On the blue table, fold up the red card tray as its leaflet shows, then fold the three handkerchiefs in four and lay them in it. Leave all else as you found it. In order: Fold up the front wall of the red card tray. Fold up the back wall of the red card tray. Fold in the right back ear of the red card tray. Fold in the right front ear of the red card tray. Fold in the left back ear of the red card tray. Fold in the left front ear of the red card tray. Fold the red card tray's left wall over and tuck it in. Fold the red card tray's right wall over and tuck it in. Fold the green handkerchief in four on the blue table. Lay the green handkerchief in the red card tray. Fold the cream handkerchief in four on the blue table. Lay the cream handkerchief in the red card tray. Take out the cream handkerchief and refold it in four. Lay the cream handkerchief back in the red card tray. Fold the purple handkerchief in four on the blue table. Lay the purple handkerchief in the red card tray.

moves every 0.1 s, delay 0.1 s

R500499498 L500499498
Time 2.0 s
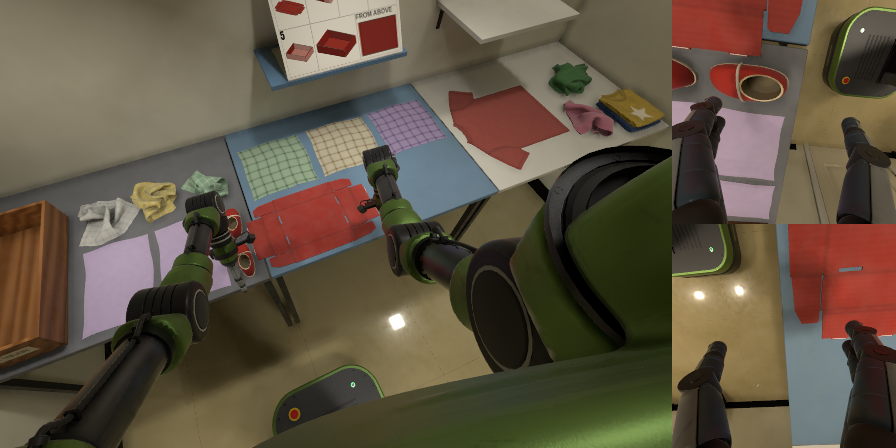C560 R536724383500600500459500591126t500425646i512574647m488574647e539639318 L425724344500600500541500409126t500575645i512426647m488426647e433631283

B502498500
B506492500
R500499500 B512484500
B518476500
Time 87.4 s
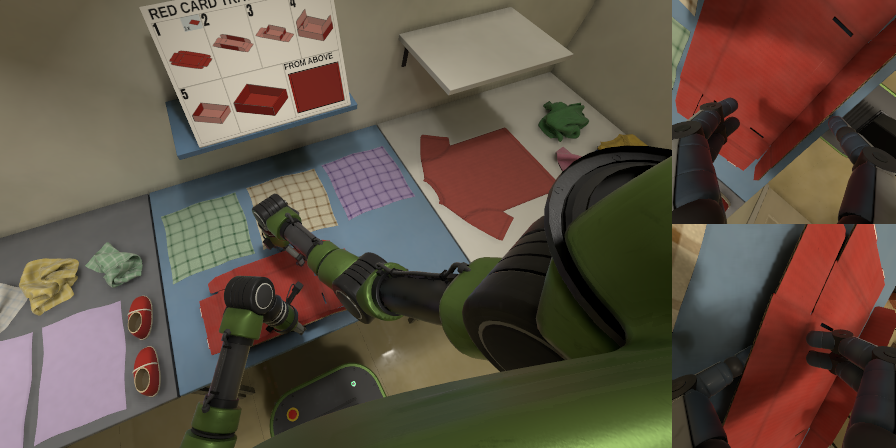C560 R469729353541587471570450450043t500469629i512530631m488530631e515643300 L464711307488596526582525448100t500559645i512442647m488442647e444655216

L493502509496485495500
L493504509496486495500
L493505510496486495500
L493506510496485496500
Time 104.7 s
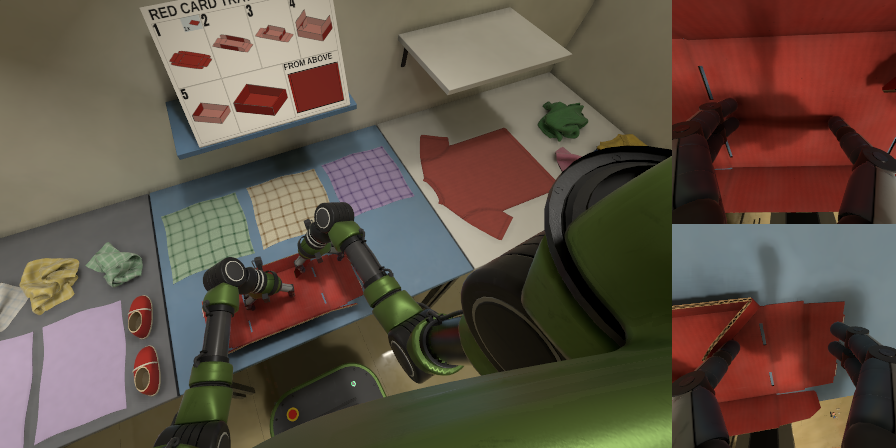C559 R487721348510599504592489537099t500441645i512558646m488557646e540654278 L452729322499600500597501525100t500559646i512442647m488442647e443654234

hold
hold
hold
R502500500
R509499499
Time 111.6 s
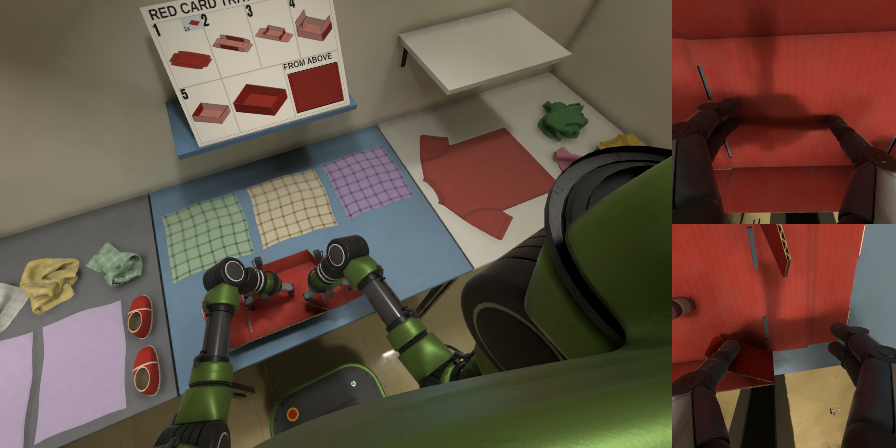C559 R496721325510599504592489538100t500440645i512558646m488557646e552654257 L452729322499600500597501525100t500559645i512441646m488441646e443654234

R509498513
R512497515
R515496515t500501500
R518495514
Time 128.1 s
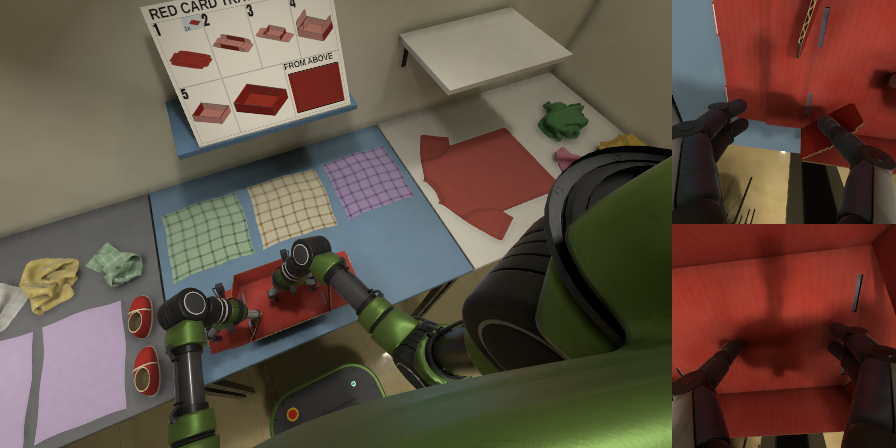C559 R469729327500600501593499536097t500443646i512556646m488557646e542655272 L431721300490599496593510536070t500543642i512456645m488456645e447654215

L474498497t500494495i500507495m500506495
L475498495t500494499i500505498m500504499
L482499496t500499497i500503494m500503495
Lt500499496m500503494
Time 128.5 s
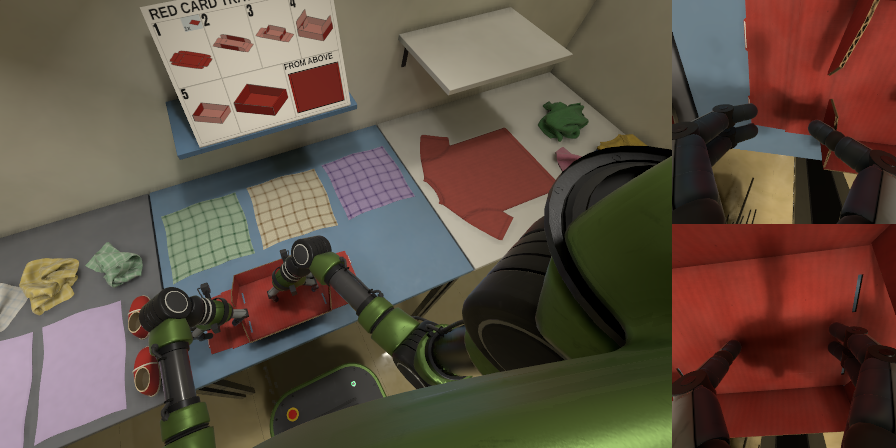C559 R469729327500600500593499536097t500443646i512556646m488557646e542655271 L423720299491599496593510536051t500533634i512465637m488465637e447655217

Lm500502495
Lt500496498i500501500m500501500
L501499499500500500500t500500499i500500499m500500499
R502503499t500503500i500496500m500496500 L499499499t500501500
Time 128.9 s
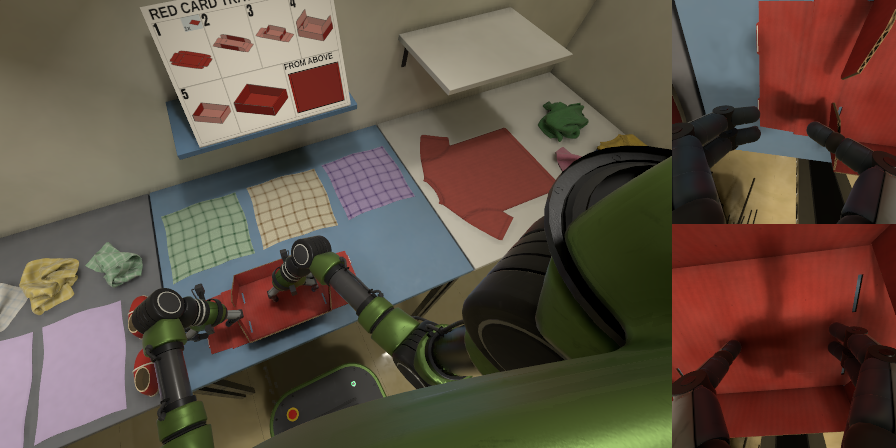C559 R469729327500600500593499536097t500443646i512556646m488557646e542655271 L420720299490599496593511536044t500530629i512469631m488470631e447655218

R501501499t500512501i500488501m500489501 L491499499i500500499
R501497499t500524500i500479501m500480501 L482499500
R500491498t500533497i500472499m500473499 L477499501501500499500
R499485498t500530494i500474497m500474497 L477500501501500497500
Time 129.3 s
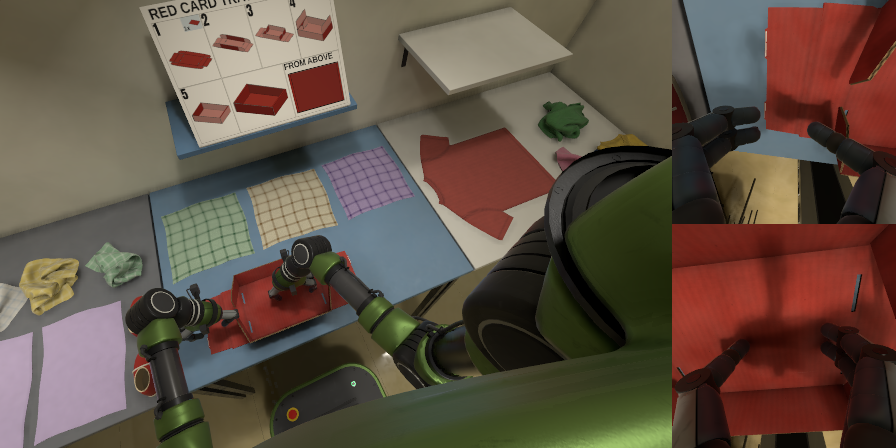C560 R469729327500600500593500537069t500458646i512543647m488544647e542655271 L416720298491599496593510536046t500532629i512469630m488469630e447655218

R498478498t500523493i500480492m500479495 L482500504502500494500
R497474497t500512496m500488496 L487502506503500492500
R497478497t500482495i500512492m500510491 L491502507504500492500
R498486498t500488490i500509490m500509488
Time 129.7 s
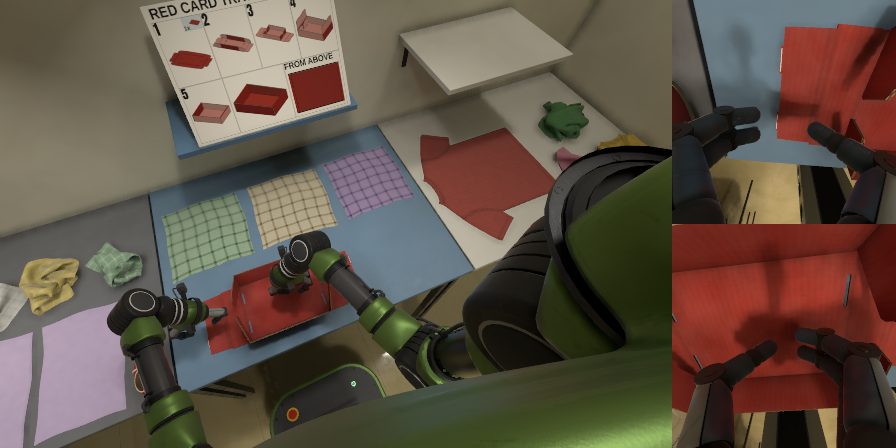C560 R468720326500600500593500537024t500481639i512521639m488522641e543655270 L410720301499600499593501536046t500532630i512469630m488469630e444655224

Rt500493490i500506492m500506490
Rt500501493i500497495m500497494
Rt500502497
R500499499
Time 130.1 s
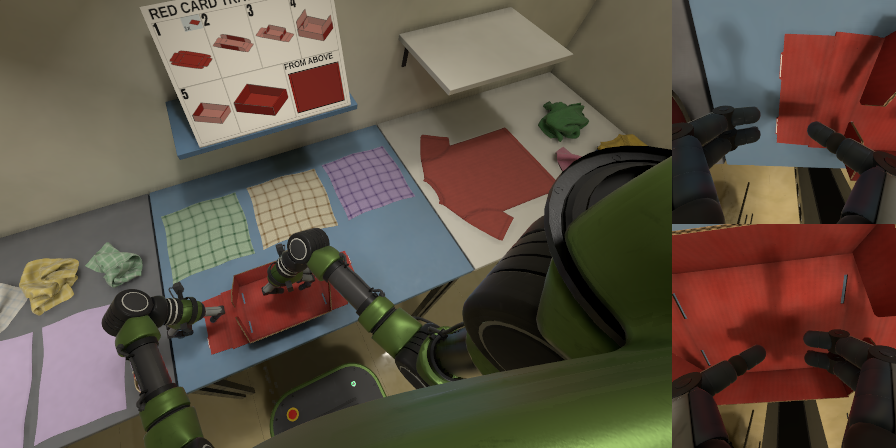C560 R468719326500600500593500537036t500473630i512526631m488527631e543655270 L410720301501600501593499536046t500532630i512469630m488469630e443655225

R497498497 L500500501501500498500
R493496494500499500500 L499502502502500496500
R488494491500497500500 L497504505503500493500
R483492488500496500500 L496506506504500490500
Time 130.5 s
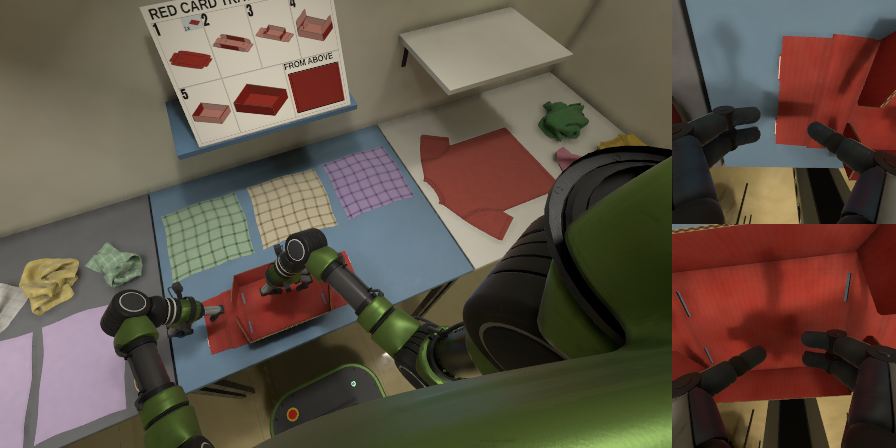C560 R466718325500600500593500537034t500474629i512525631m488525631e543655270 L409721302504600502593495536046t500532630i512469630m488469630e442655226

R479490486500496500500 L495506509505500487500
R476488484500496500500 L494507510505500486500
R475487483500496500500 L494508510506500485500
R474487482500496500500 L494509510506500485500
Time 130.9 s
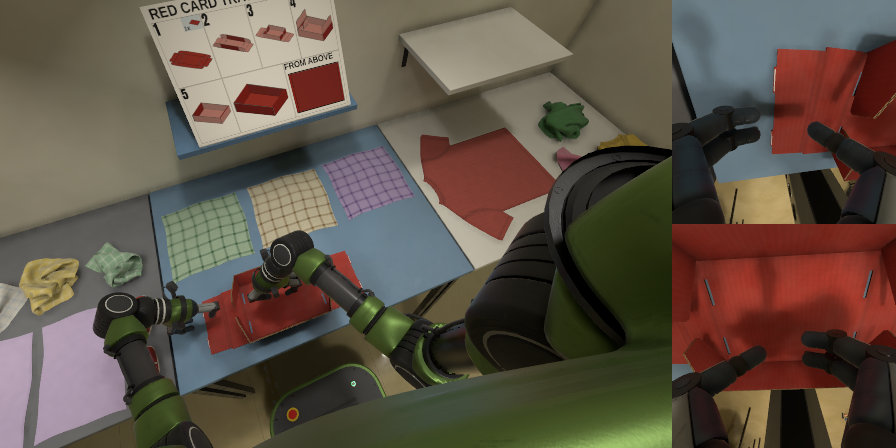C560 R459715320500600500591500542034t500474629i512525631m488525631e541655272 L408723305519598507591479536046t500532630i512469630m488469630e438654230

R474488482500495501500 L494509510506500485500
R474490482500495501500 L494508510506500486500
R475495482500495500500 L495506509505500487500
R475500481500495500500 L496505508505499489500
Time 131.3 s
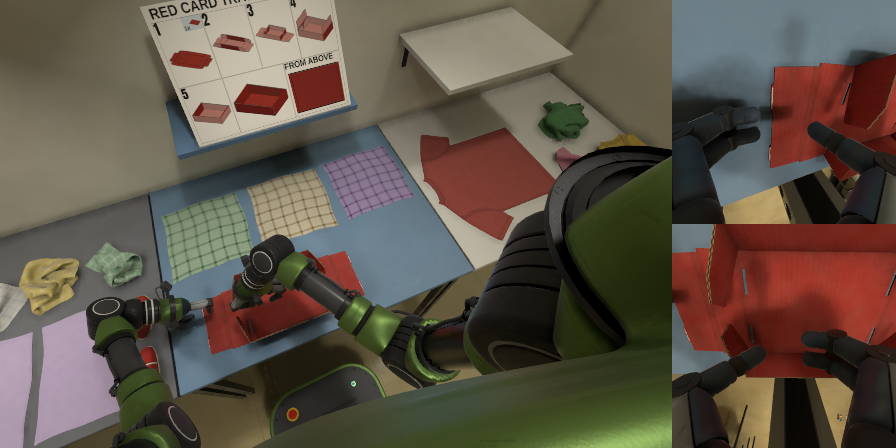C560 R449711314500600500588500547034t500474629i512525631m488525631e537654273 L406727309537592514586460533046t500532630i512469630m488469630e430652238

R474503480499495500500 L497504506504499491500
R475505480499495501500 L499503504503500494500
R475506481500495501500 L500501502
R479509483500496501500
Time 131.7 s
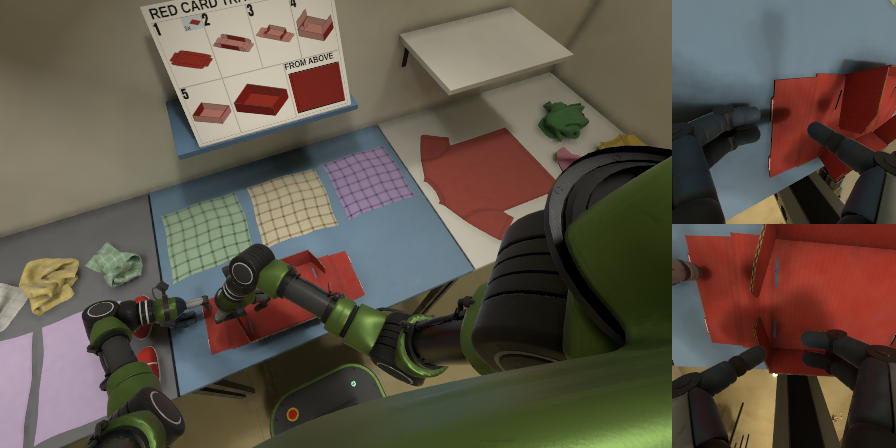C560 R439713306500600500585500553034t500474629i512525631m488525631e531653276 L405728311546587518581450532046t500532630i512469630m488469630e422650243

R484515487500497501500
R491522492
R496525496
R500523499
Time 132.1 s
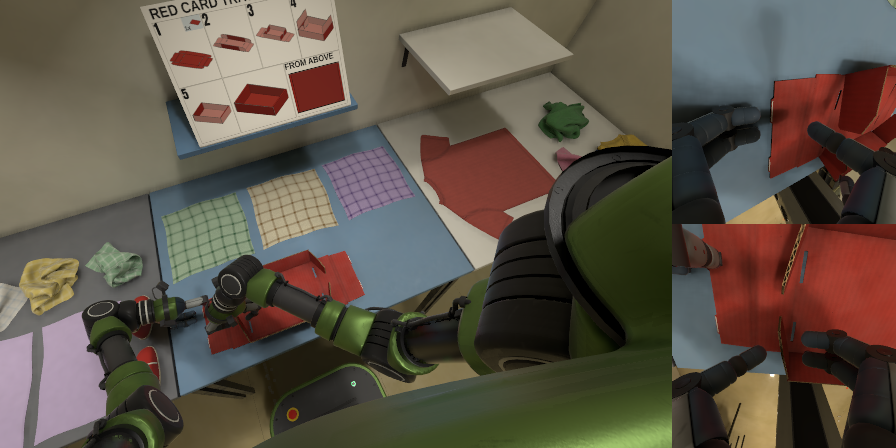C560 R434719303500600500583500555034t500474629i512525631m488525631e527652277 L405728311546587519581450532046t500532630i512469630m488469630e422650243

R501519499500500500500
R502513499
R501507499
hold
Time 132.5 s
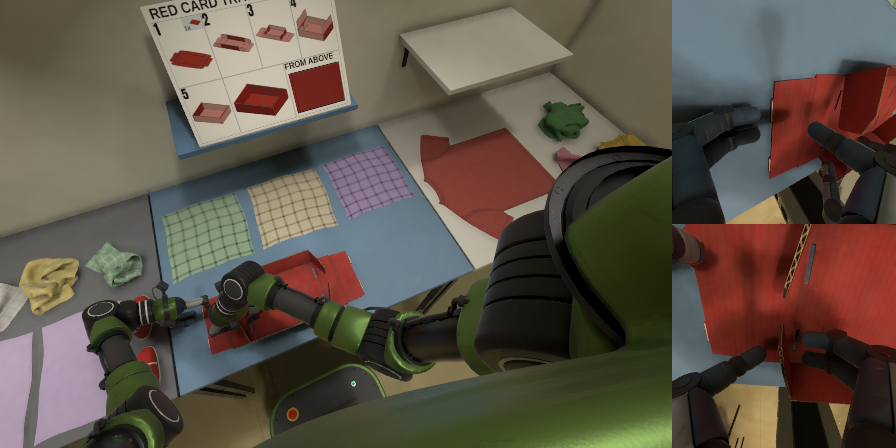C560 R434725303500600500583500555034t500474629i512525631m488525631e526652277 L405728311546587518581450532046t500532630i512469630m488469630e422650243

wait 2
Rt500504500i500495499m500495500
hold
Rt500504500i500495500m500495500
Rt500504500i500495500m500495500
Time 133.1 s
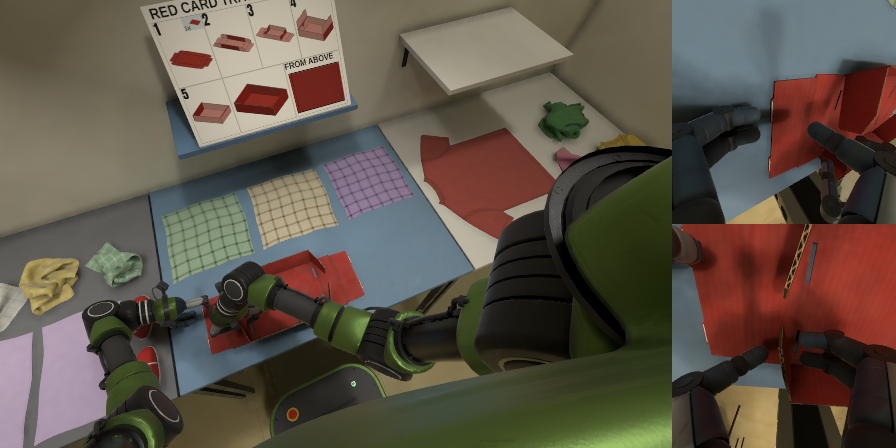C560 R434725303500600500583500555027t500477629i512521630m488521631e526652277 L405728311546587518581450532046t500532630i512469630m488469630e422650243

Rt500504500i500495500m500495500
Rt500504500i500495500m500495500
Rt500504500i500495500m500495500
Rt500504500i500495500m500495500
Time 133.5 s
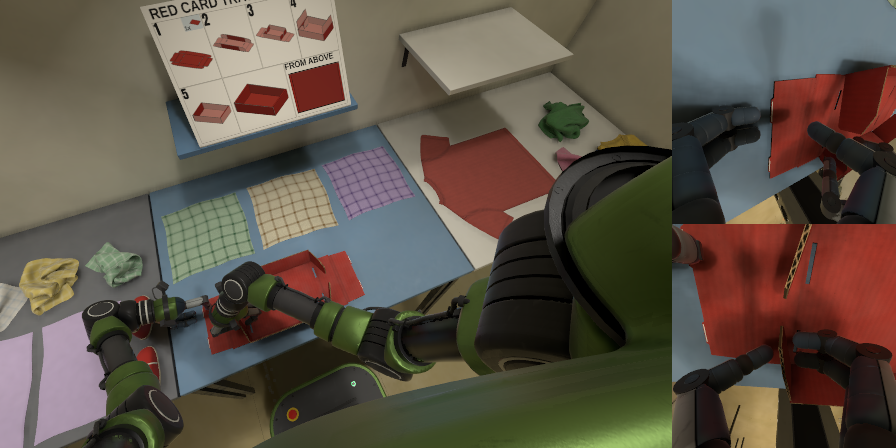C560 R434725303500600500583500555017t500482629i512516630m488516631e526652277 L405728311546587518581450532046t500532630i512469630m488469630e422650243

Rt500504500i500495500m500495500
Rt500504500i500495500m500495500
Rt500504500i500495500m500495500
Rt500504500i500495500m500495500
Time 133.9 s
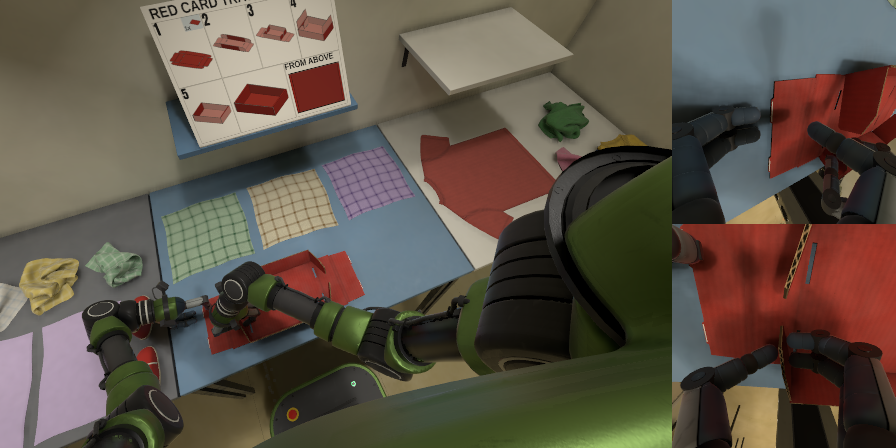C560 R434725303500600500583500555008t500486629i512511631m488511631e526652277 L405728311546587519581450532046t500532630i512469630m488469630e422650243

Rt500504500i500495500m500495500
Rt500502501m500499500
Rt500502499i500499499m500498499
Rt500505496i500497497m500496497
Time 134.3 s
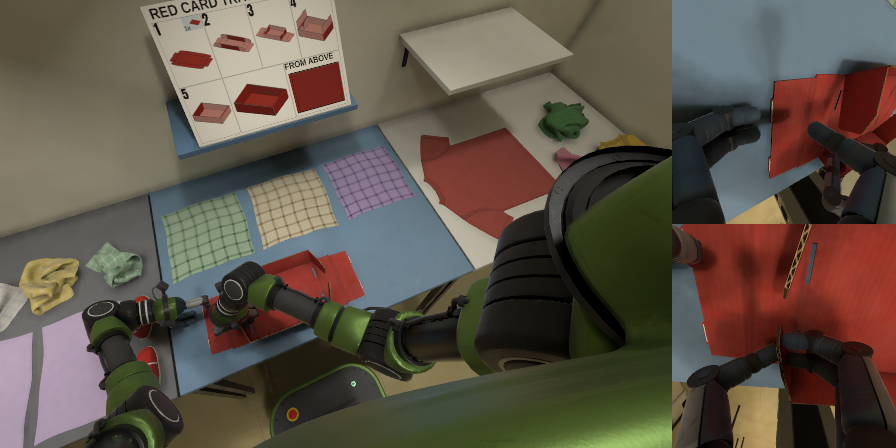C560 R434725303500600500583500555000t500489630i512506631m488507631e526652277 L405728311546587519581450532046t500532630i512469630m488469630e422650243

Rt500509493i500495495m500493495
Rt500508494
Rt500508495i500493497m500493496
hold
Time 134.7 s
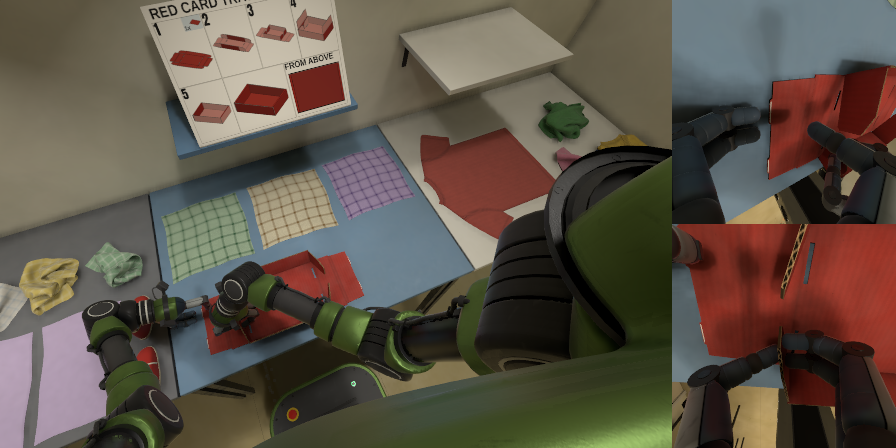C560 R434725303500600500583500555000t500491628i512506629m488506630e526652277 L405728311546587518581450532046t500532630i512469630m488469630e422650243

hold
hold
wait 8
R502498500
R502496500499500501500
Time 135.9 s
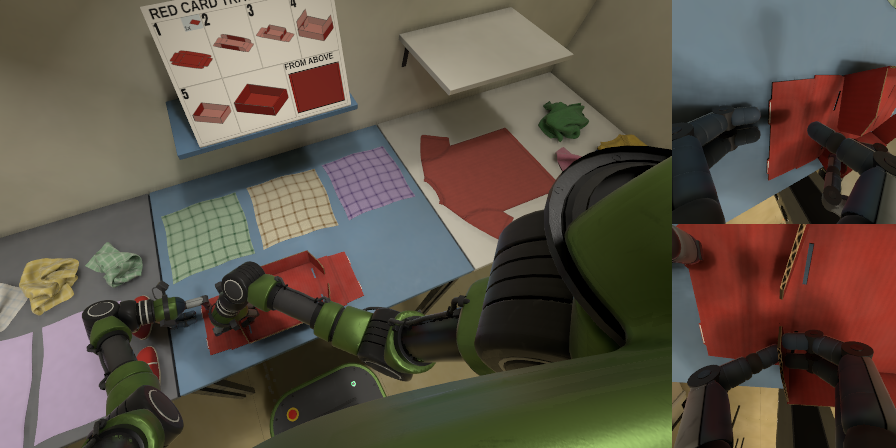C560 R434725303500600500583500555000t500491628i512506630m488506630e526652277 L405728311546587518581450532046t500532630i512469630m488469630e422650243

R502494500499500502500
R502492500499500503500
R503490500499500503500
R503488500499500503500
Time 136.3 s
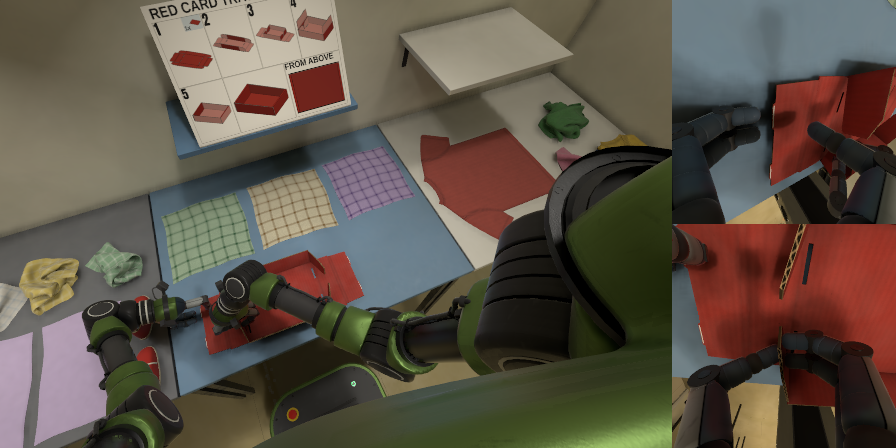C560 R435723303498600499583502555000t500491628i512506630m488506630e528653276 L405728311546587518581450532046t500532630i512469630m488469630e422650243

R502488500499500503500
R502489500499500503500
R502492500
R502494500499500502500
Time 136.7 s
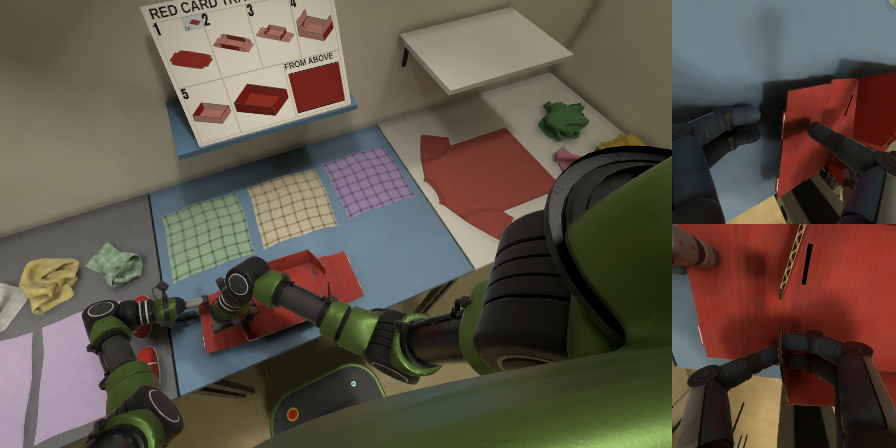C560 R435719303494600498583506555000t500491628i512506630m488506630e530653276 L405728311546587518581450532046t500532630i512469630m488469630e422650243

hold
hold
hold
L503499500
L505500501
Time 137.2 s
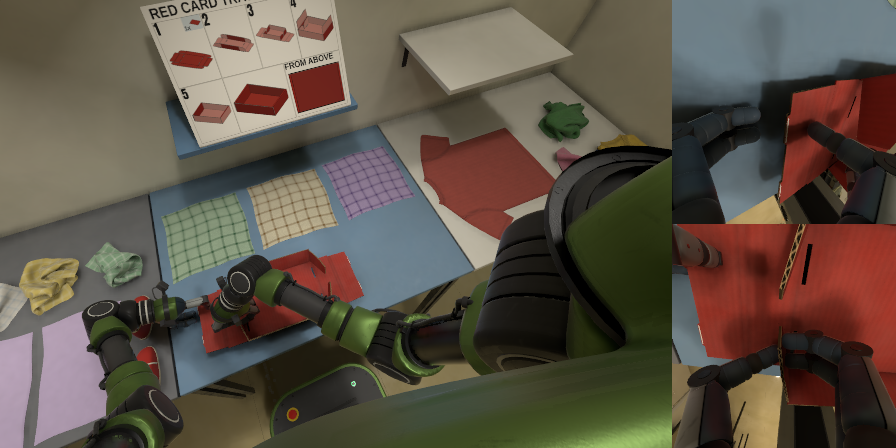C560 R435718303494600497583507555000t500491628i512506630m488506630e530653276 L405728311546587519581450532046t500532630i512469630m488469630e422650243

L509500502
L512499503
L516499503
L518499504
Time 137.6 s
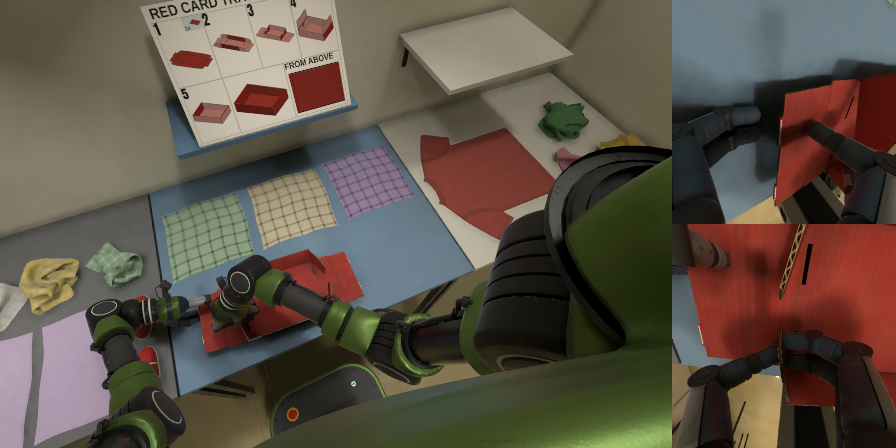C560 R435718303494600497583507555000t500491628i512506630m488506630e530653276 L408728312546587518581450532046t500532630i512469630m488469630e423650243

L518500504
L516499504
L513500502
R501501499 L509499502
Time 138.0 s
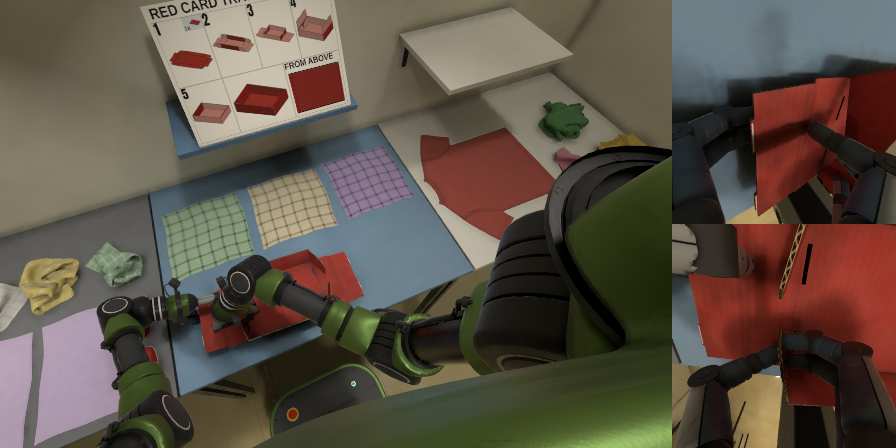C560 R435718303494600497583507555000t500491628i512506630m488506630e530653276 L414728314546587518581450532046t500532630i512469630m488469630e427651241

R500502499
R500503499
R500503499
R501503499
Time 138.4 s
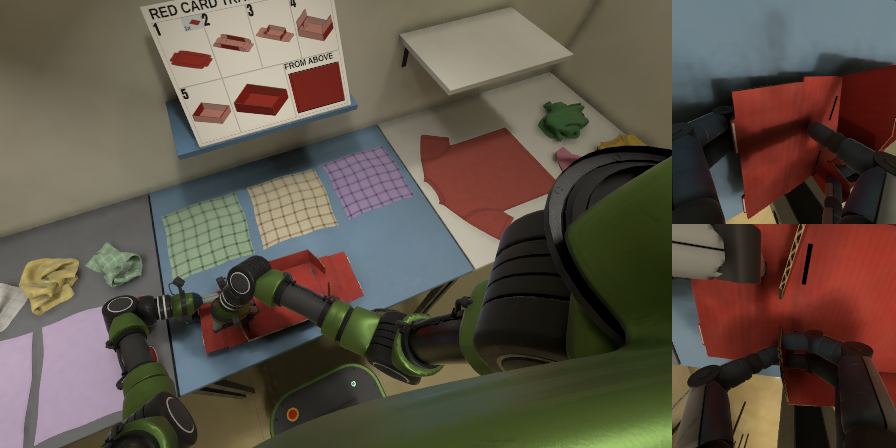C560 R435719303494600497583507555000t500491628i512506630m488506630e530653276 L415728314546587518581450532046t500532630i512469630m488469630e428651241

R501502499
hold
hold
R501500500
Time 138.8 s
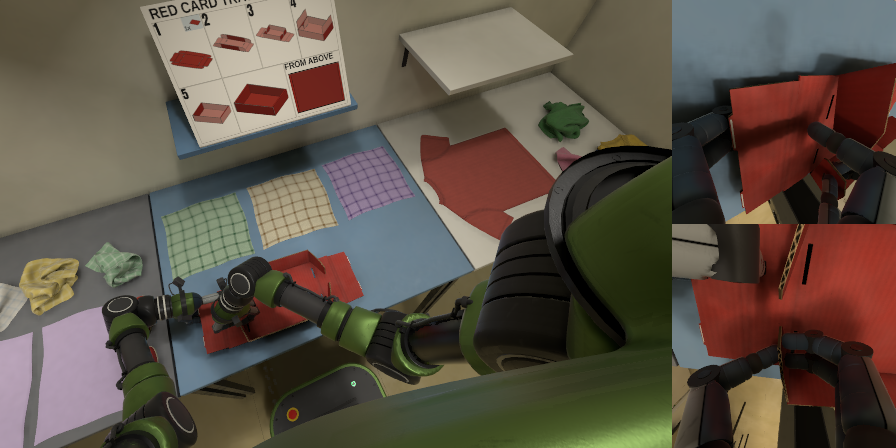C560 R435720303494600497583507555000t500490628i512506630m488506630e530653276 L415728314546587519581450532046t500532630i512469630m488469630e428651241

hold
hold
hold
Rt500504498i500496498m500497499
Rt500501500i500499500m500499500
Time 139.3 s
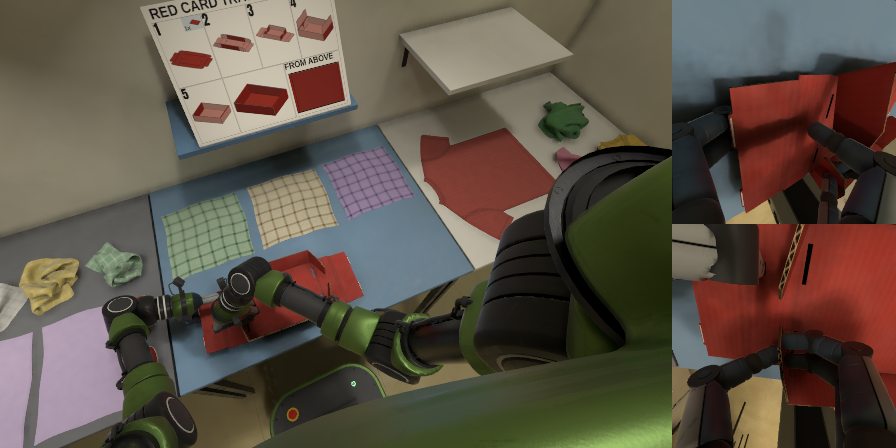C560 R435720303494600497583507555000t500490628i512506630m488506630e529653276 L415728314546587518581450532046t500532630i512469630m488469630e428651241

Rt500498500i500501500m500501500
Rt500497500i500503500m500503500
Rt500496499i500504499m500504499
Rt500492500i500510500m500510500
